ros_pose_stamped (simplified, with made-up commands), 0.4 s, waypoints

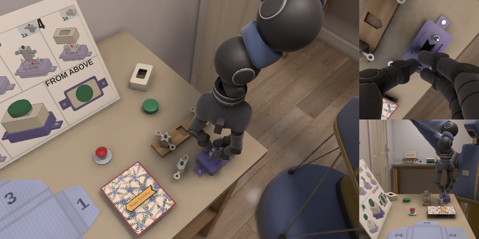R 633 85 79, 0 0 -100, -95 30 0, 0, tips 0 -12 177, 15 7 177, -15 12 179. Base. Camera 745 438 665, -5 -59 -81, -100 0 6
pose: {position: {x: 0.6333, y: 0.0852, z: 0.0788}, orientation: {x: -0.591, y: 0.807, z: 0.001, w: 0.002}}
gripper: {position: 0.0000}
thumb: {thumb_x: 0.0000, thumb_y: -0.0122, thumb_z: 0.1767}
index: {index_x: 0.0152, index_y: 0.0072, index_z: 0.1770}
middle: {middle_x: -0.0152, middle_y: 0.0124, middle_z: 0.1786}
base: {forward: 0.0000, left: 0.0000, turn_left: 0.000}

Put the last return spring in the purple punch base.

pose: {position: {x: 0.6334, y: 0.0856, z: 0.0628}, orientation: {x: -0.591, y: 0.807, z: 0.001, w: 0.002}}
thumb: {thumb_x: 0.0000, thumb_y: -0.0102, thumb_z: 0.1757}
index: {index_x: 0.0152, index_y: 0.0069, index_z: 0.1769}
middle: {middle_x: -0.0152, middle_y: 0.0084, middle_z: 0.1776}
base: {forward: 0.0000, left: 0.0001, turn_left: 0.000}
